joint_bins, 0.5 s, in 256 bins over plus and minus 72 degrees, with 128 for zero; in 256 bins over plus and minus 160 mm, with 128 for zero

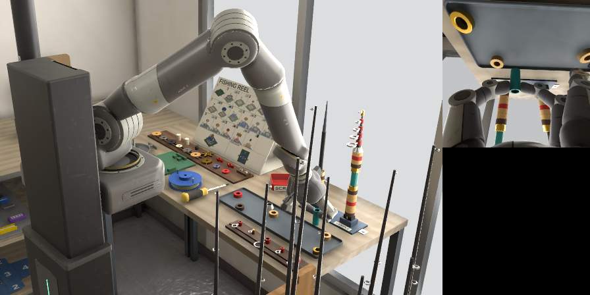R joints 67 48 33 117 -124 6 -12, 559 -299 65, 48 -4 -87, 9 100 0, 15, tips 0 -22 158, 30 110 169, 0 16 160, -30 113 166. Torso joints 794. Base. Camera -603 -1043 856, 65 65 -39, 71 -70 1

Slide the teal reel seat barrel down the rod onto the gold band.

88 96 87 131 131 93 169 1 128 128 128 128 123 131 128 128 128 128 119 134 128 128 128 128
